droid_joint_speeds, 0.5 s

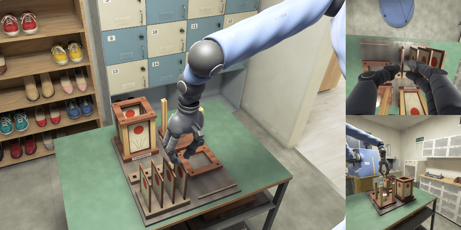R joints 125 29 -109 125 -67 23 107, 598 -43 207, 1 7 -100, 19 98 7, 14, tips 0 -19 177, 15 18 178, -15 17 178. Torso joints 642. Base. Camera 67 369 880, 65 -46 -61, -56 -83 2

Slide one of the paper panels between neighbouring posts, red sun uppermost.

[-0.05, -0.03, -0.02, 0.00, -0.01, -0.05, 0.01, 0.91, 0.000, 0.000, 0.000, 0.000, 0.000, 0.000, 0.000, 0.000, 0.000, 0.000, 0.000, 0.000, 0.000]
